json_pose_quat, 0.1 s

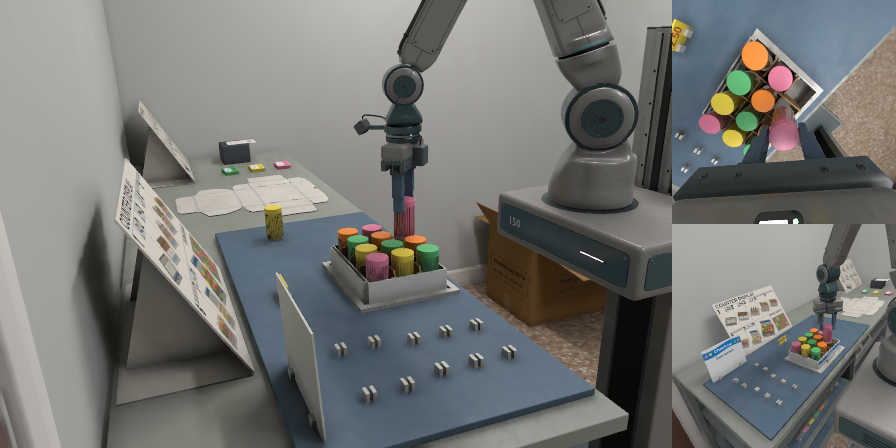R 370 -152 155, 0 0 -100, -72 -69 0, 40. Camera 827 777 467, -30 -90 -32, -94 34 -5
{"arm": {"position": [0.370, -0.152, 0.155], "rotation": [0.002, -0.919, 0.394, 0.001], "gripper": 0.040}}

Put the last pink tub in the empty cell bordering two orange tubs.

{"arm": {"position": [0.369, -0.152, 0.153], "gripper": 0.038}}
